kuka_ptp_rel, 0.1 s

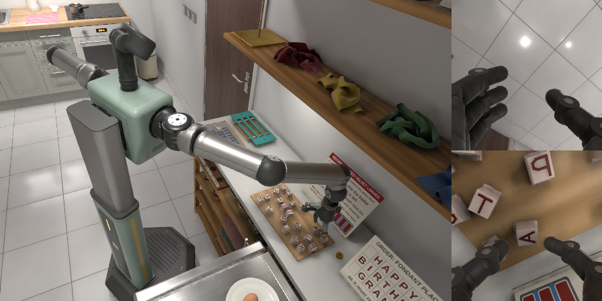R joints 95 84 -113 56 -73 14 20, 367 -745 87, 5 4 -100, 73 69 6, 36, tips 0 -28 145, 23 102 129, 0 26 146, -23 100 131. L joints 44 98 -87 83 -49 10 0, 250 698 -4, -1 0 -100, -19 98 1, 40, tips 0 29 145, 23 -28 147, 0 -28 147, -23 -28 147. Torso joints 806. Base. Camera -474 -857 1104, 60 45 -66, 64 -76 6

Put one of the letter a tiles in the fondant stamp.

R: GRIP(36.2)
L: GRIP(40.0)
